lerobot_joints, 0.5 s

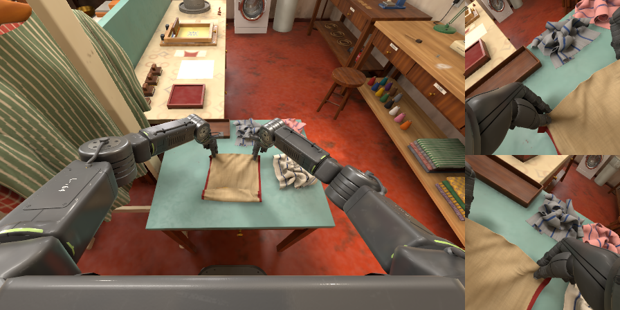R joints 48 18 -60 60 45 -65 44, 579 -97 847, -37 20 -91, 92 -7 -39, 0, tips 12 34 106, 20 41 105, 6 41 107, -8 36 47, -18 35 43. L joints 64 16 -93 51 73 -50 41, 592 79 848, -39 -14 -91, -92 7 38, 0, tips 13 -34 105, 22 -40 105, 5 -39 106, -8 -36 47, -18 -35 43. Torso joints 839. Base. Head 0 54. Camera 128 0 1499, 58 0 -82, 0 -100 0
{"right_j1.pos": 47.6, "right_j2.pos": 17.9, "right_j3.pos": -59.6, "right_j4.pos": 60.2, "right_j5.pos": 45.3, "right_j6.pos": -65.0, "right_j7.pos": 44.4, "right_grip.pos": 0, "right_thumb_x.pos": 12.2, "right_thumb_y.pos": 33.8, "right_thumb_z.pos": 105.9, "right_index_x.pos": 20.0, "right_index_y.pos": 40.7, "right_index_z.pos": 105.1, "right_middle_x.pos": 5.8, "right_middle_y.pos": 41.2, "right_middle_z.pos": 107.0, "right_ring_x.pos": -8.5, "right_ring_y.pos": 35.7, "right_ring_z.pos": 47.0, "right_little_x.pos": -18.1, "right_little_y.pos": 34.6, "right_little_z.pos": 43.0, "left_j1.pos": 64.4, "left_j2.pos": 16.0, "left_j3.pos": -93.1, "left_j4.pos": 51.2, "left_j5.pos": 73.5, "left_j6.pos": -50.1, "left_j7.pos": 40.8, "left_grip.pos": 0, "left_thumb_x.pos": 12.6, "left_thumb_y.pos": -33.6, "left_thumb_z.pos": 105.2, "left_index_x.pos": 22.2, "left_index_y.pos": -39.7, "left_index_z.pos": 104.8, "left_middle_x.pos": 4.7, "left_middle_y.pos": -39.1, "left_middle_z.pos": 105.6, "left_ring_x.pos": -8.5, "left_ring_y.pos": -36.1, "left_ring_z.pos": 47.1, "left_little_x.pos": -18.1, "left_little_y.pos": -34.6, "left_little_z.pos": 42.9, "t1.pos": 838.9, "forward.pos": 0.0, "left.pos": 0.0, "turn_left.pos": 0.0, "pan.pos": 0.0, "tilt.pos": 54.5}

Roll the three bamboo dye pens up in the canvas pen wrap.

{"right_j1.pos": 46.2, "right_j2.pos": 24.4, "right_j3.pos": -60.3, "right_j4.pos": 76.2, "right_j5.pos": 42.2, "right_j6.pos": -68.9, "right_j7.pos": 52.6, "right_grip.pos": 0, "right_thumb_x.pos": 13.5, "right_thumb_y.pos": 51.1, "right_thumb_z.pos": 100.9, "right_index_x.pos": 17.5, "right_index_y.pos": 33.3, "right_index_z.pos": 102.3, "right_middle_x.pos": 4.4, "right_middle_y.pos": 32.7, "right_middle_z.pos": 102.6, "right_ring_x.pos": -8.5, "right_ring_y.pos": 35.6, "right_ring_z.pos": 47.1, "right_little_x.pos": -17.5, "right_little_y.pos": 33.8, "right_little_z.pos": 43.6, "left_j1.pos": 68.0, "left_j2.pos": 24.8, "left_j3.pos": -96.0, "left_j4.pos": 70.3, "left_j5.pos": 65.7, "left_j6.pos": -50.6, "left_j7.pos": 54.7, "left_grip.pos": 0, "left_thumb_x.pos": 13.7, "left_thumb_y.pos": -47.7, "left_thumb_z.pos": 99.9, "left_index_x.pos": 18.3, "left_index_y.pos": -33.0, "left_index_z.pos": 101.9, "left_middle_x.pos": 4.3, "left_middle_y.pos": -33.0, "left_middle_z.pos": 102.0, "left_ring_x.pos": -8.6, "left_ring_y.pos": -36.3, "left_ring_z.pos": 47.0, "left_little_x.pos": -17.6, "left_little_y.pos": -33.9, "left_little_z.pos": 43.7, "t1.pos": 838.4, "forward.pos": -0.1, "left.pos": 0.0, "turn_left.pos": 0.0, "pan.pos": 0.1, "tilt.pos": 54.4}
